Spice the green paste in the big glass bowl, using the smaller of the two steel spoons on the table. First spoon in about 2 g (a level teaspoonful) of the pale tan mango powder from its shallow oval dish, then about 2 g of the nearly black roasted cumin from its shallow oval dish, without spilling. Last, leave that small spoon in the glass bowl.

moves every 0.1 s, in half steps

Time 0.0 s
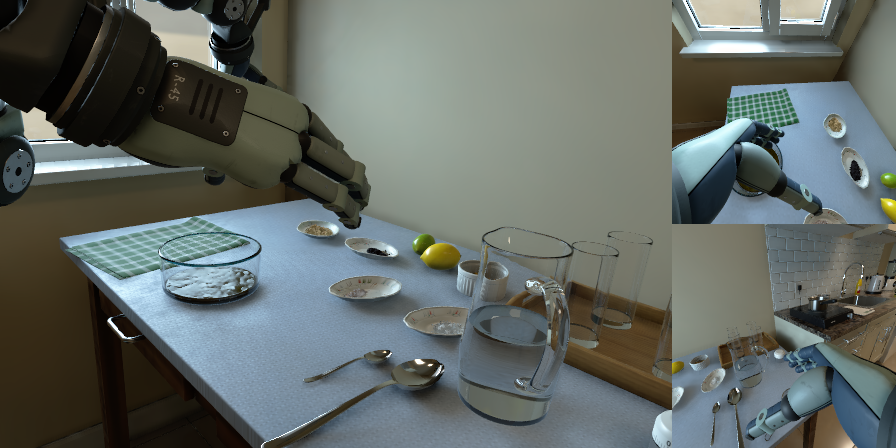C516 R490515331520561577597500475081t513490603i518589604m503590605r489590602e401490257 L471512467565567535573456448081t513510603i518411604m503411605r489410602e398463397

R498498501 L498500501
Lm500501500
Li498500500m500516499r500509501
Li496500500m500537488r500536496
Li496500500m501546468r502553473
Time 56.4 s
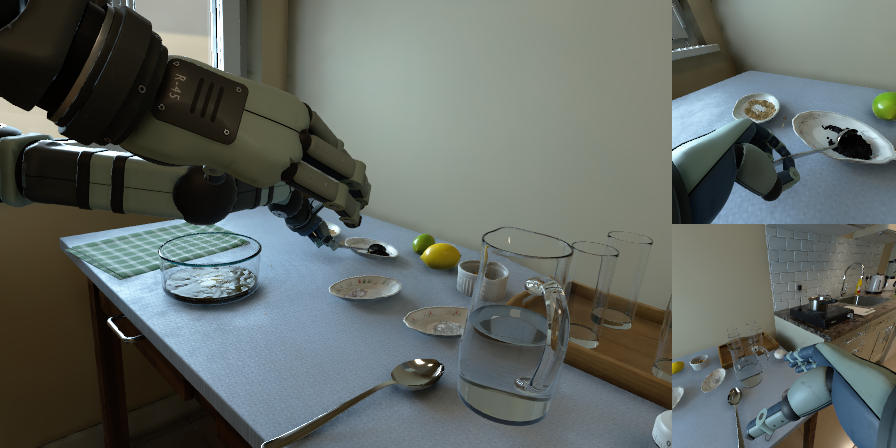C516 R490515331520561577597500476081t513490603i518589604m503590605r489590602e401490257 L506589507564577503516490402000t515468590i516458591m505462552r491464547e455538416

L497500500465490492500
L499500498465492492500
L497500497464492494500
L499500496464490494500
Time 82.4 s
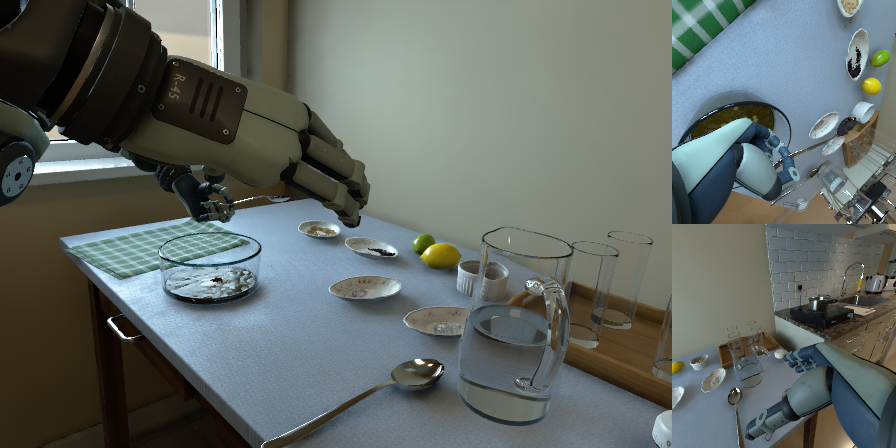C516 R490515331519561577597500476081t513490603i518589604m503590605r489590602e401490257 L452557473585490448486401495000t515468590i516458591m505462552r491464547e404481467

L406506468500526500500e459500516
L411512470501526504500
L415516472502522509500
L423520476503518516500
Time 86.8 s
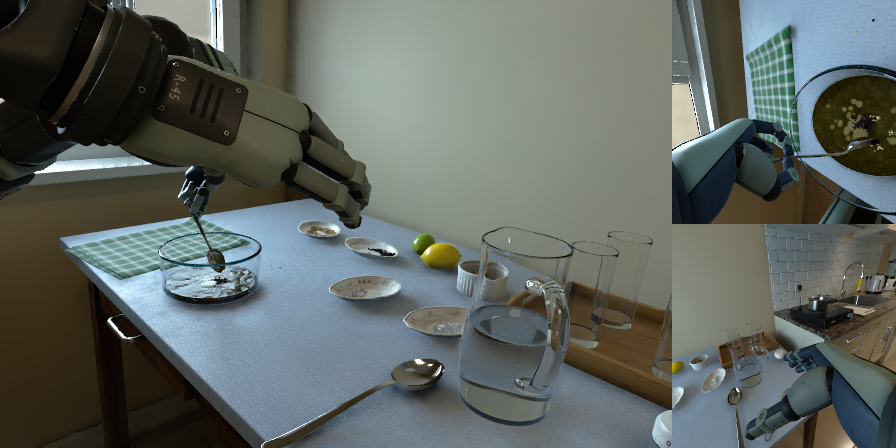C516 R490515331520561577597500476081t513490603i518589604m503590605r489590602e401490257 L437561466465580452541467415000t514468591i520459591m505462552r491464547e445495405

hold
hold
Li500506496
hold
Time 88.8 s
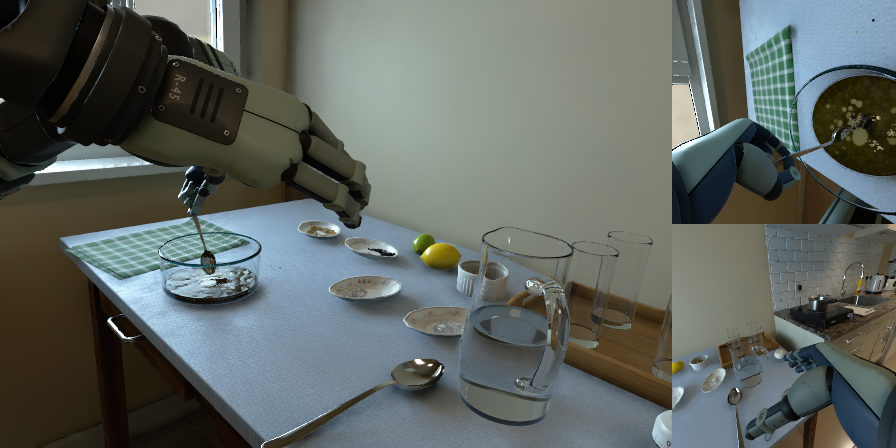C516 R490515331520561577597500476081t513490603i518589604m503590605r489590602e401490257 L437561466465580452541467415000t516468590i516458591m505462552r491464547e445495405

L497498500500502500500e477464501
L497498500e471456503
Le469456507
Le470458511
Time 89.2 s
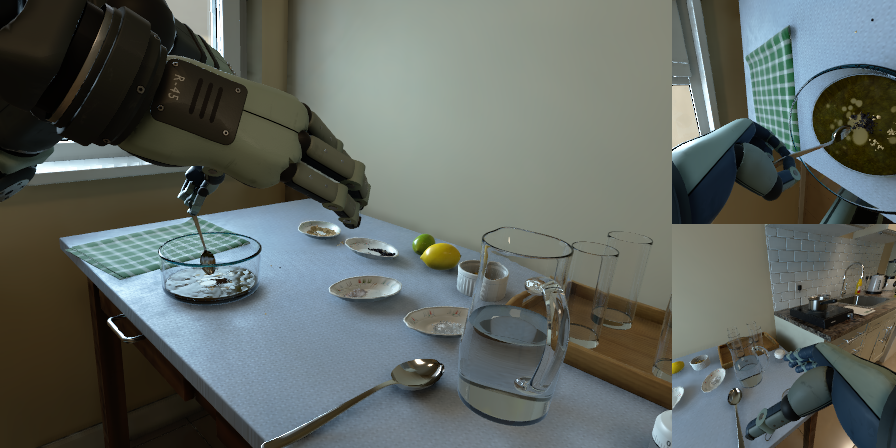C516 R490515331520561577597500476081t513490603i518589604m503590605r489590602e401490257 L437561466465580452541467415000t516468590i516458591m505462552r491464547e439487406

Le472462513
Le471464516
L496498501e471466519
Le471470521
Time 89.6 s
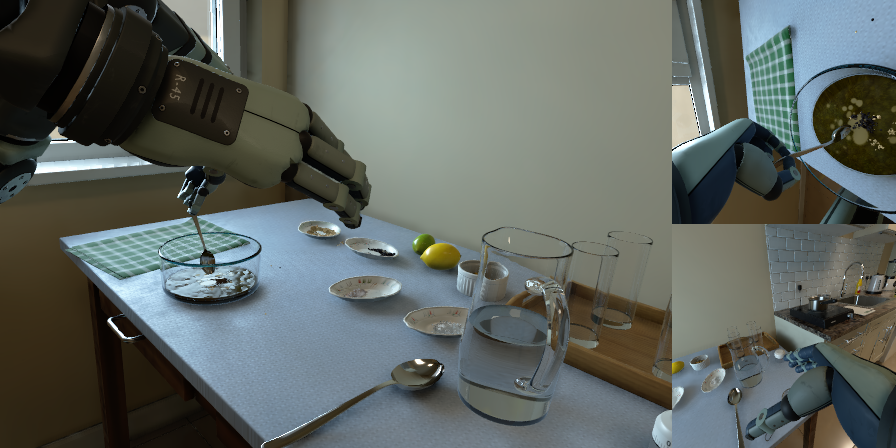C516 R490515331520561577597500476081t513490603i518589604m503590605r489590602e401490257 L437561466465580452541466415000t516468590i516458591m505462552r491464547e433479409

L498500501501500502500e472472526
L498500501e474474529
L498494501502502499500e477478522
L501484502505502496500e480484504
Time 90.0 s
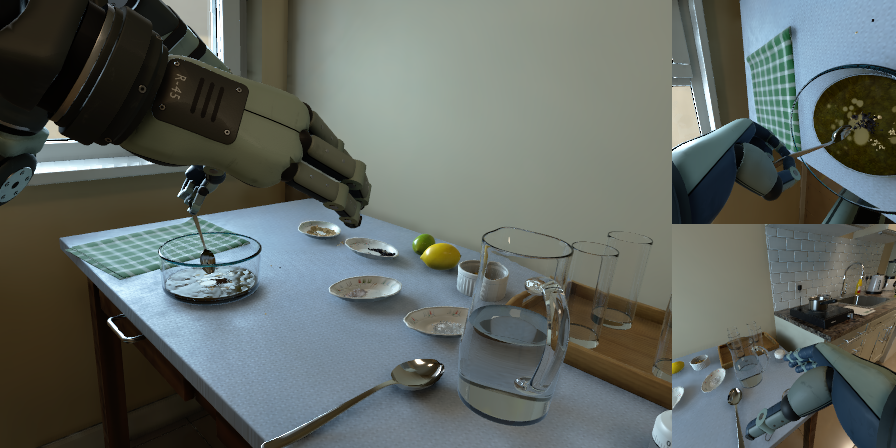C516 R490515331520561577597500476081t513490603i518589604m503590605r489590602e401490257 L438560466465581452540467414000t516468590i516458591m505462552r491464547e427473415

L504470502509502492500e479486484
L508456504514502486500e473482470
L514446504519502479500e465480464
L520446509521504475500
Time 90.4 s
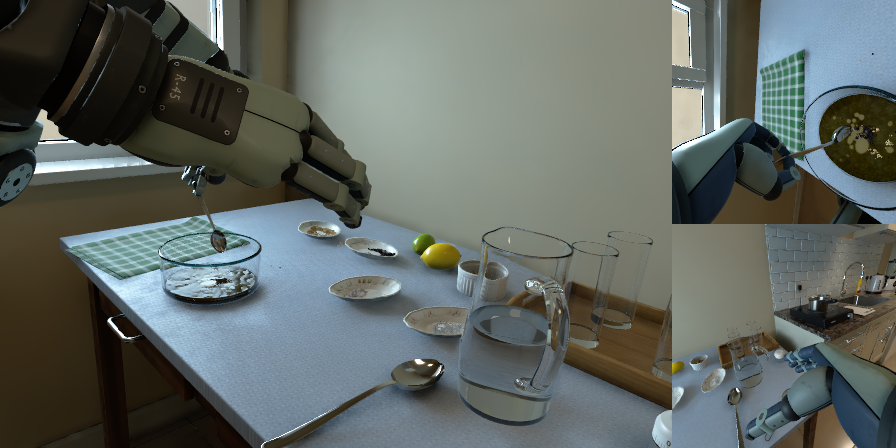C516 R490515331520561577597500476081t513490603i518589604m503590605r489590602e401490257 L440552467473588461536472411000t516468590i516458591m505462552r491464547e420469409

L529456513522504474500
L537474519525504474500
L547490526525504474500
L558502533524504475500t500492496
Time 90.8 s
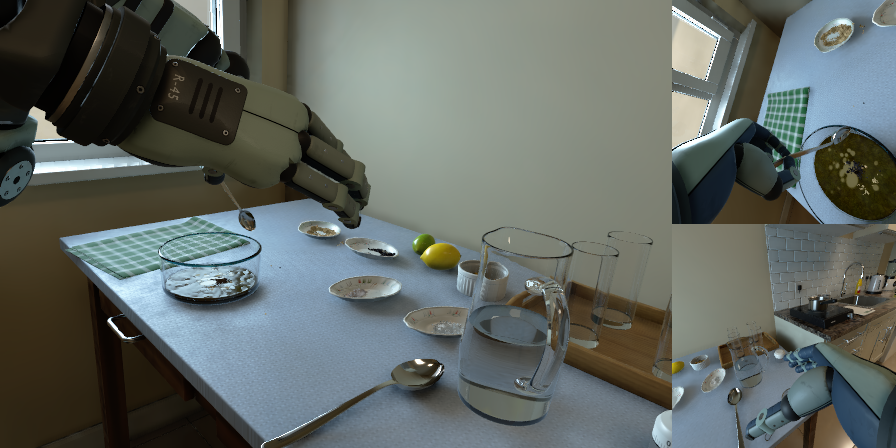C516 R490515331520561577597500476081t513490603i518589604m503590605r489590602e401490257 L449546471490597478529482406000t516468590i516458591m505462552r491464547e416467405

L566512539522504477500
L568518542522504477500
L570522544521504478500i501507496
L572526544519504479500t502491495i502508495
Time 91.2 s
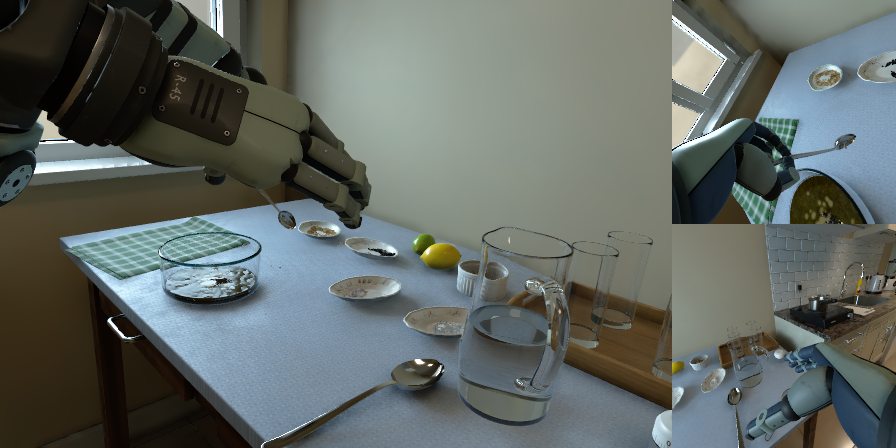C516 R490515331520561577597500475081t513490603i518589604m503590605r489590602e401490257 L466550482508600495523494403000t515468590i517458591m505462552r491464547e422471408

L574530545519504479500t502490494i501509494
L574534545521504478500t502489493i501510493
L574538545519504476500
L572544547519504476500
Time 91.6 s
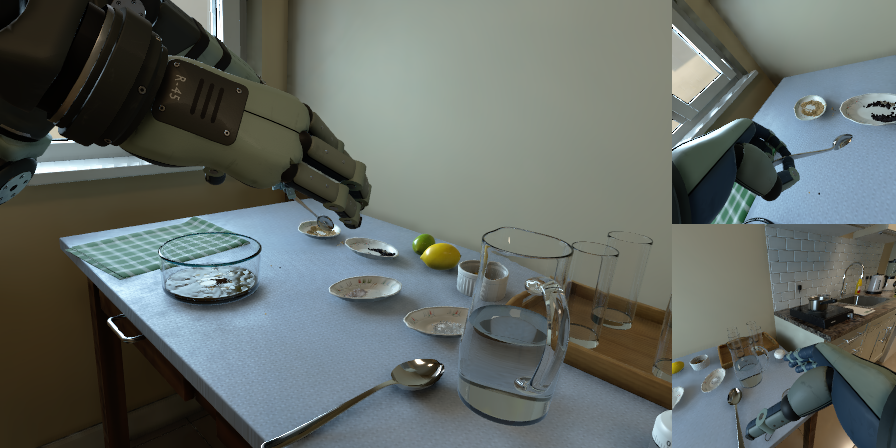C516 R490515331520561577597500475081t513490603i518589604m503590605r489590602e401490257 L484558492524597509520504402000t515468590i516457592m505462552r491464547e432478414

L568550545522504477500
L566558542524504475500
L557560538522504477500
L547558531521504478500
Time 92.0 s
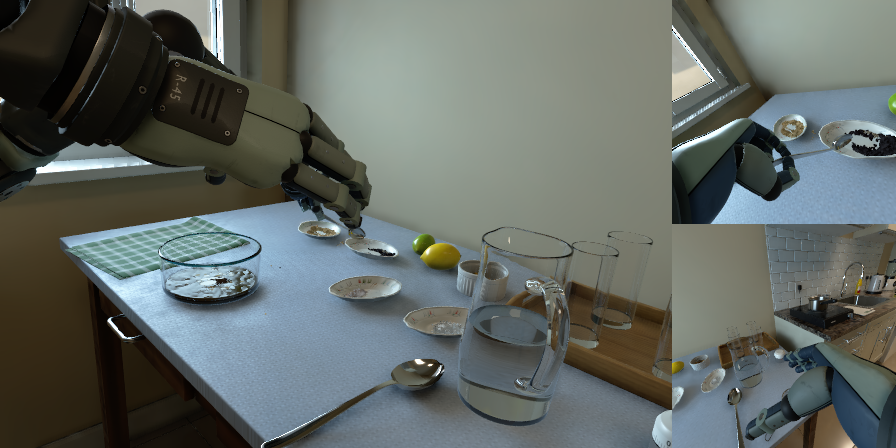C516 R490515331520561577597500475081t513490603i518589604m503590605r489590602e401490257 L498571501540589523520516403000t515468590i516457592m505462552r491464547e444492420

L533548525518504480500
L520534515511502485500e525552502
L508518506508502491500
L501506502
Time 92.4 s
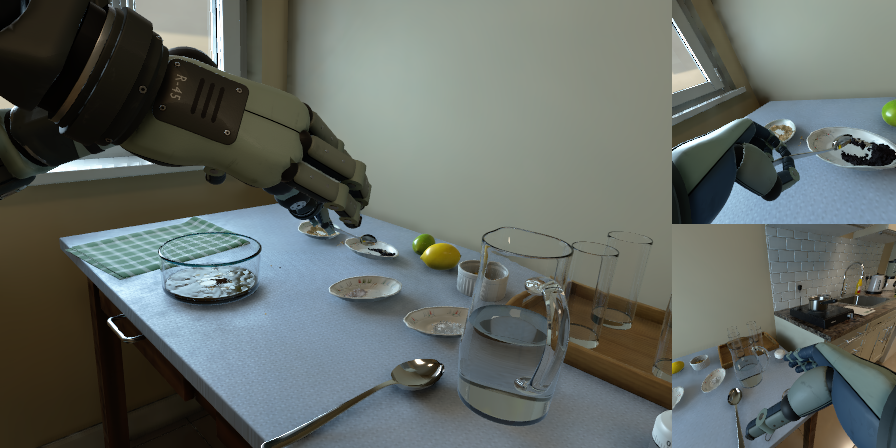C516 R490515331520561577597500475081t513490603i518589604m503590605r489590602e401490257 L503577504549582529519522404000t515468590i516457592m505462552r491464547e449503421

hold
hold
hold
L493500504501496494500
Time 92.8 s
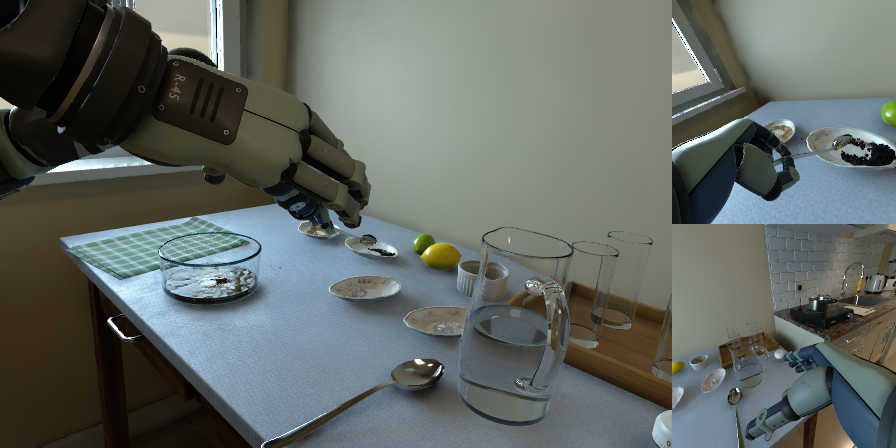C516 R490515331520561577597500476081t513490603i518589604m503590605r489590602e401490257 L503577504549582529520522404000t515468590i516457592m505462552r491464547e449503421

L485502507500492487500
L482516510500492487500
L486530509501494489500
L496536501
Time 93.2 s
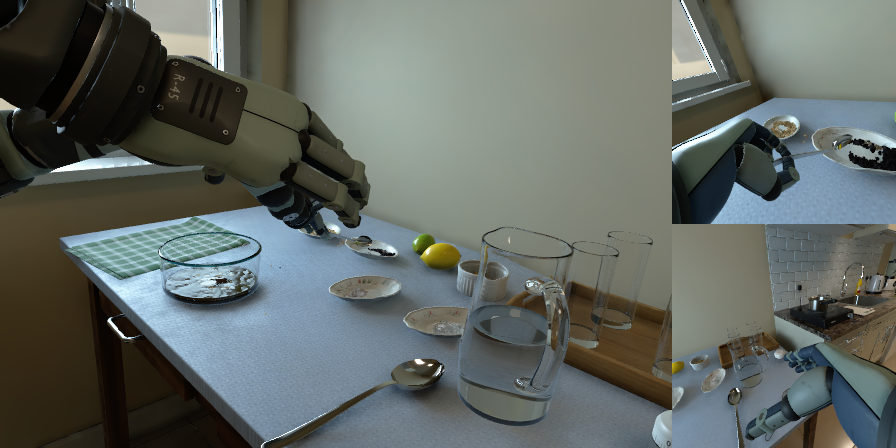C516 R490515331520561577597500476081t513490603i518589604m503590605r489590602e401490257 L500581506554578532526520406000t515468590i516457592m505462552r491464547e450506422

L505532496
L514518489
L520506483
L522500479
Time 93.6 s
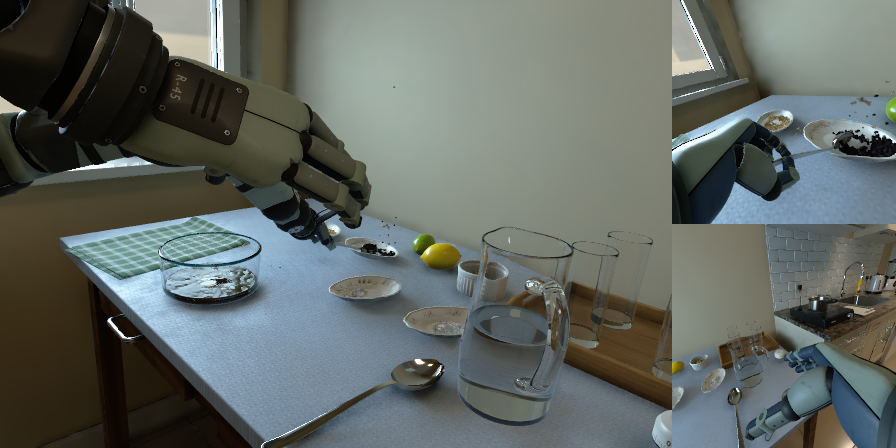C516 R490515331520561577597500476081t513490603i518589604m503590605r489590602e401490257 L504585503554578532527520406000t515468590i516457592m505462552r491464547e452510422

L520498481499500498500
L517498486491498495500
L512500490482494491500
L505500493476490486500
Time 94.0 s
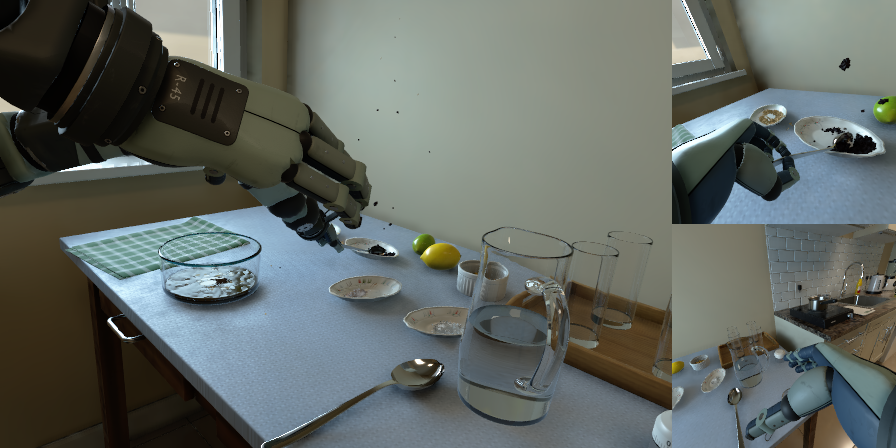C516 R490515331520561577597500476081t513490603i518589604m503590605r489590602e401490257 L508586500557578527530511405000t515468590i516457592m505462552r491464547e451509422

L499500496472488484500
L499500496468490483500
L499500496468490483500
L499500496468488483500
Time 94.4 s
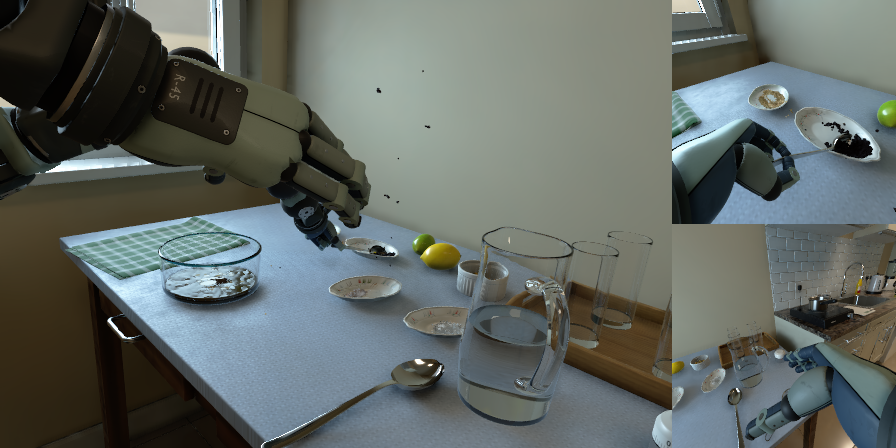C516 R490515331520561577597500476081t513490603i518589604m503590605r489590602e401490257 L508586499565575514538484409000t515468590i516457592m505462552r491464547e448502430

L500502497468488483500
L500502497468488483500
L499502496469488481500
L499500496469488481500e481490537
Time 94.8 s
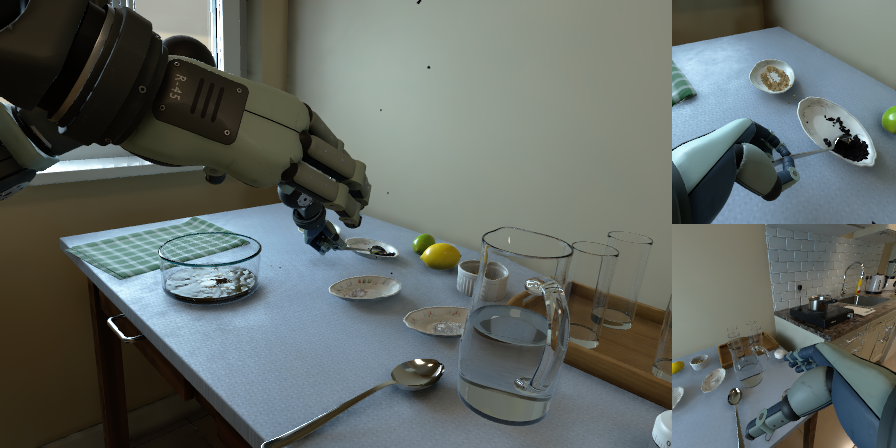C516 R490515331520561577597500476081t513490603i518589604m503590605r489590602e401490257 L509586498574568503542458419000t515468590i516457592m505462552r491464547e443498440

L499500496469488481500
L499500496469488481500
L501502494469490481500
L501500494469490481500
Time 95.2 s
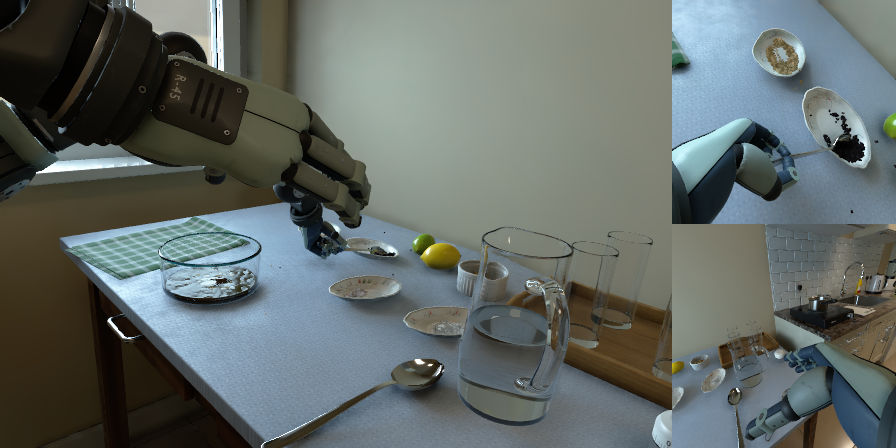C516 R490515331520561577597500476081t513490603i518589604m503590605r489590602e401490257 L509587497582557495541436435000t515468590i516457592m505462552r491464547e438497449

L501500494469488481500
L501500494471488480500
L501500494469488481500
L501498494469486481500
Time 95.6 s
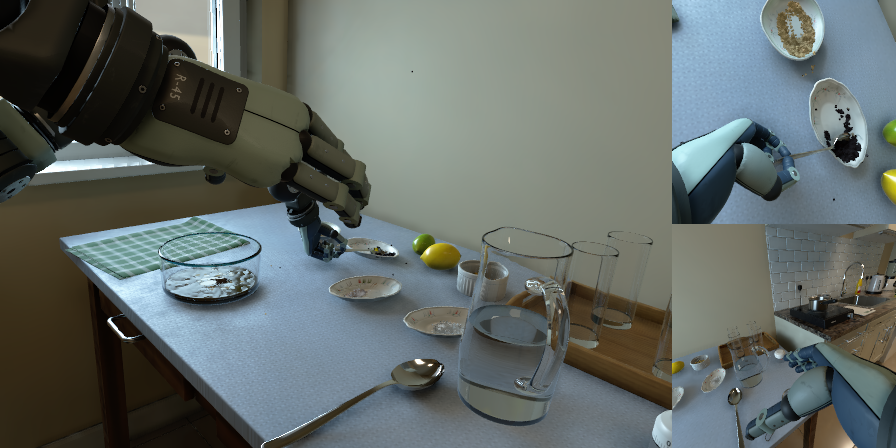C516 R490515331520561577597500476081t513490603i518589604m503590605r489590602e401490257 L510587496590544491536418456000t515468590i516457591m505462552r491464547e432497459

L501498494470486483500
L501498494470488483500t501492496i501507496
L501498494469488481500t501495497i501505497
L501498494469486481500
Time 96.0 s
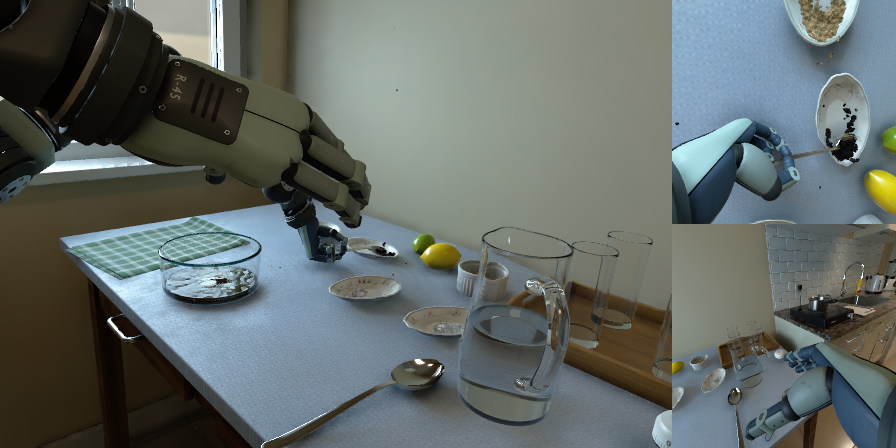C516 R490515331520561577597500476081t513490603i518589604m503590605r489590602e401490257 L511586495595530492527406479000t515468590i517458592m505462552r491464547e426500467

L499496496469486481500t501495498
L500492497471488480500
L500488497471490480500
L497484497473490480500t501494497
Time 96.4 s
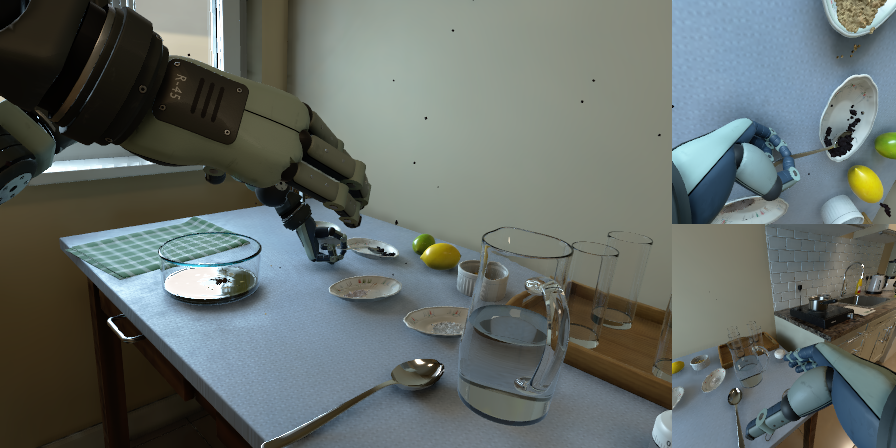C516 R490515331519561577597500476081t513490603i518589604m503590605r489590602e401490257 L511584495599515496515401503000t515468590i517458592m505462552r491464547e419505475

L496480498478490479500i500506497
L494476502492494478500
L492474506509498480500i501506496
L491470508520502481500t501493496
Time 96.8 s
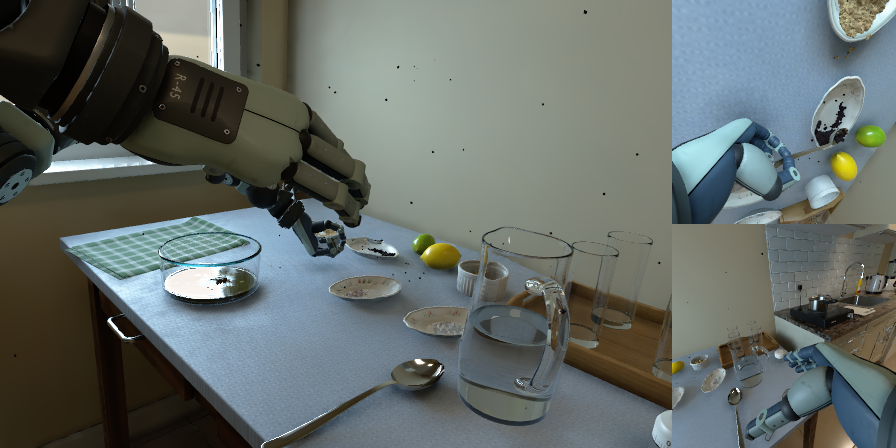C516 R490515331520561577597500476081t513490603i518589604m503590605r489590602e401490257 L510580496600501499501400507000t515468591i516458592m505462552r491464547e413507480

L492470509525502480500e494492499
L493474511523500484500e499494498
L495480507517500489500i501507496
L495488504
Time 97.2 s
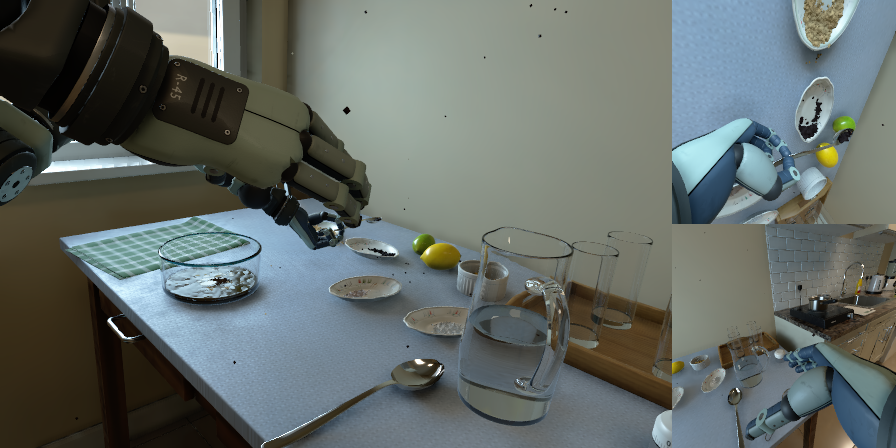C516 R490515331520561577597500476081t513490603i518589604m503590605r489590602e401490257 L509574498599489498489401491000t515468590i518458592m505462552r491464547e411505480

L497496500503500497500t501492496i501507495
L499498498i499508495
Lt502492496
hold
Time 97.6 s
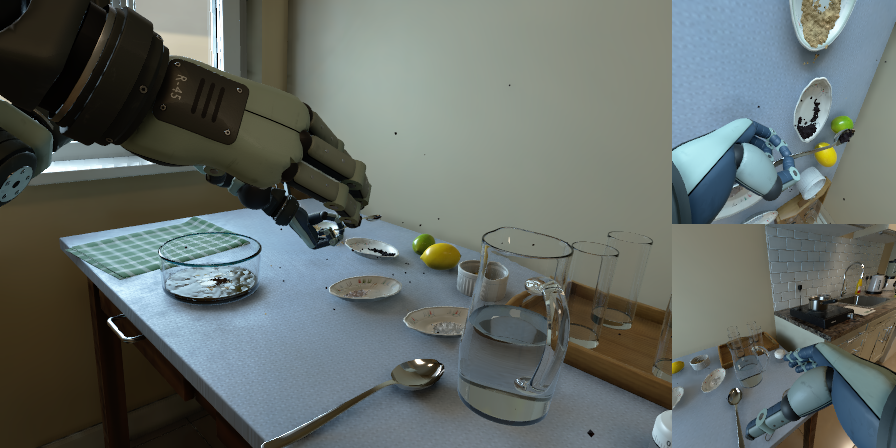C516 R490515331520561577597500476081t513490603i518589604m503590605r489590602e401490257 L509574498599489498489401491000t515468590i517458592m505462552r491464547e411505480

Lt502491495
L497496497i501508494
hold
L497496497
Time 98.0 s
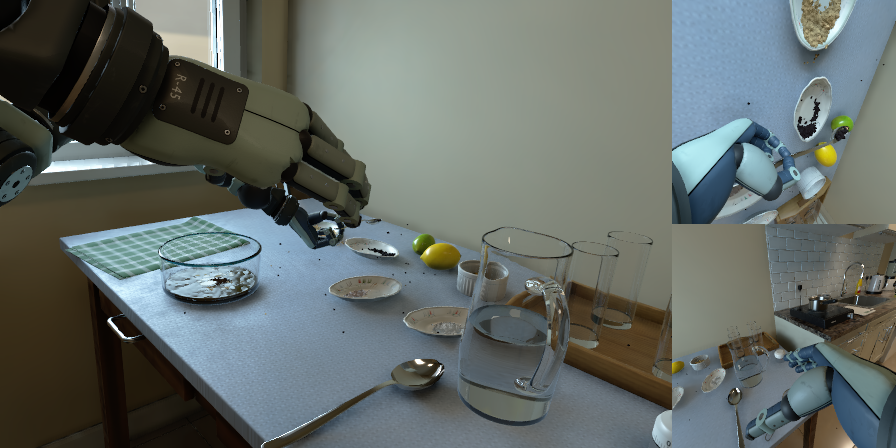C516 R490515331520561577597500476081t513490603i518589604m503590605r489590602e401490257 L509574498599489498489401491000t515468590i516458591m505462552r491464547e411505480

hold
Lt501493496i501506496
Lt501495497i501504497
Li500505497
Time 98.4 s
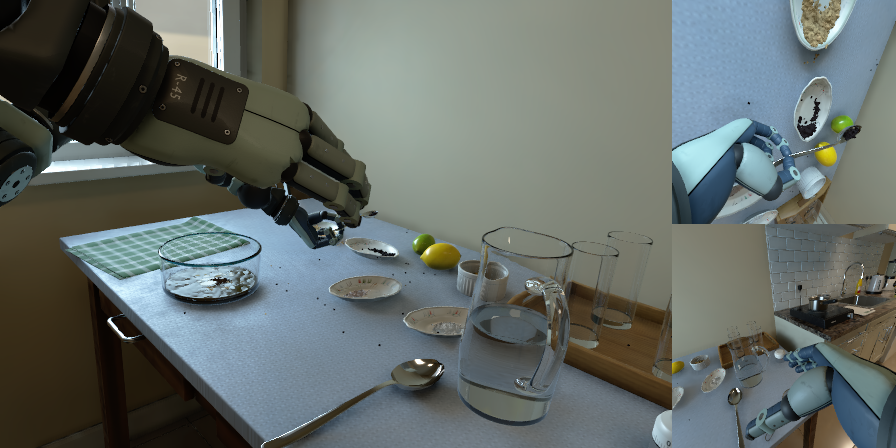C516 R490515331520561577597500476081t513490603i518589604m503590605r489590602e401490257 L509574498599489498489401491000t516468590i517457591m505462552r491464547e411505480

hold
hold
hold
hold
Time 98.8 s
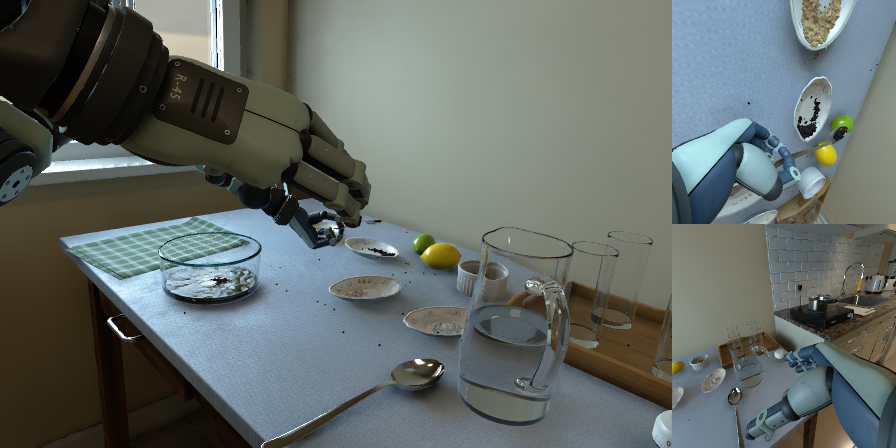C516 R490515331520561577597500476081t513490603i518589604m503590605r489590602e401490257 L509574498599489498489401491000t516468590i516458591m505462552r491464547e411505480

hold
Lt500494497
Li501506497
hold
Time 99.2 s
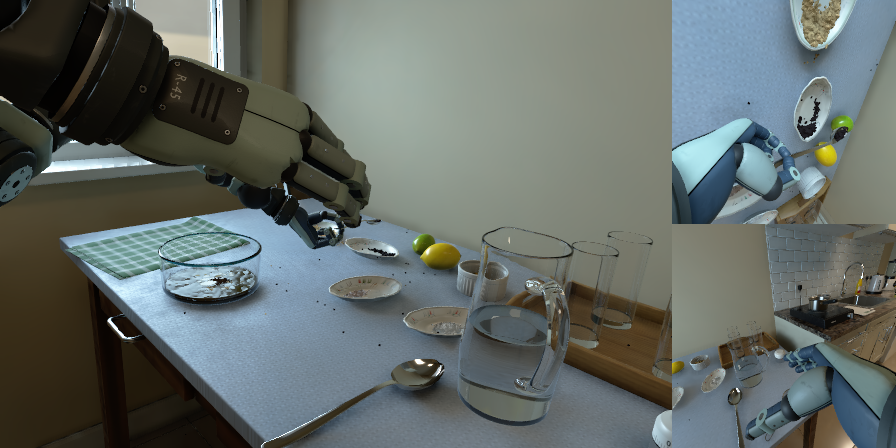C516 R490515331520561577597500476081t513490603i518589604m503590605r489590602e401490257 L509574498599489498489401491000t515468590i516458591m505462552r491464547e411505480

Lt501493497
Li502506496
hold
Lt501493496
